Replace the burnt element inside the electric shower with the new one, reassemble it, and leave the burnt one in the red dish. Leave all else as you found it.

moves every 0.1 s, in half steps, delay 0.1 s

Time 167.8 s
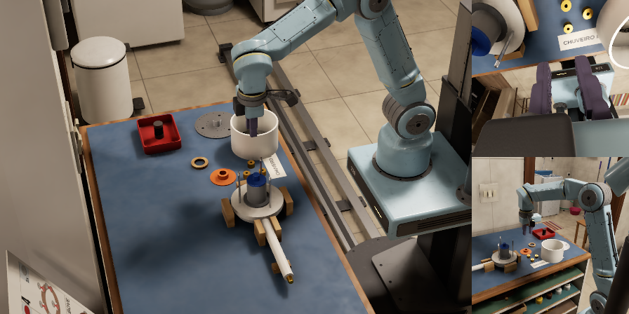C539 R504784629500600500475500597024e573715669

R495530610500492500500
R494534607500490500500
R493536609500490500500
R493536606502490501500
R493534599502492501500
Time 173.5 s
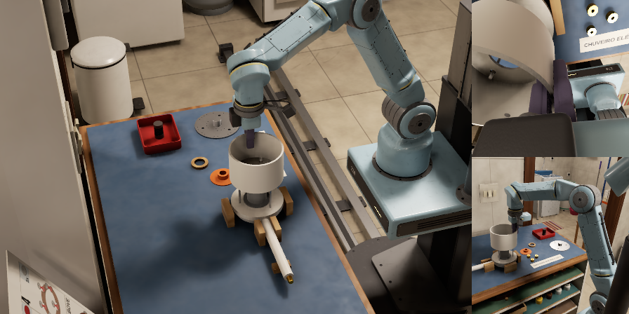C539 R502784610500600500476500597004e565720661

R500528500
R500534500
R500544500
R500550500
R500544500
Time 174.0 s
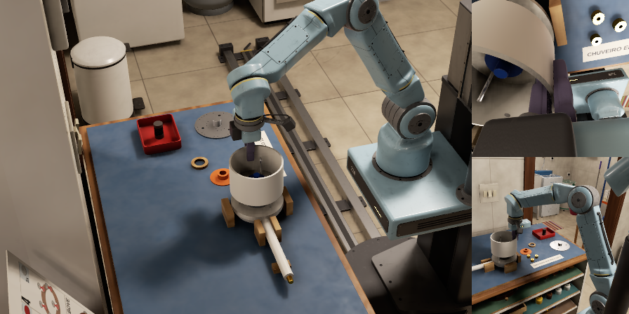C539 R502795610500600500476500597004e563721660

R500530500
R501512498
hold
R500500500
hold
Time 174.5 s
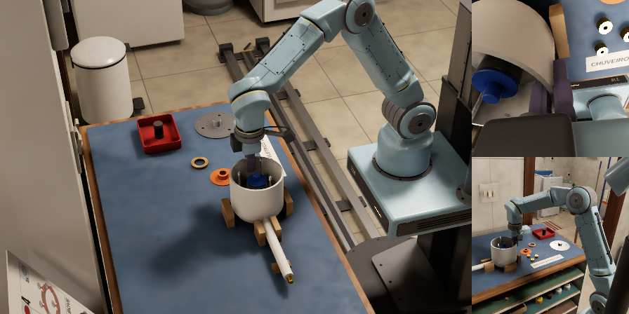C539 R502800610500600500476500597004e562722660

R500500500500500500520
hold
hold
hold
hold
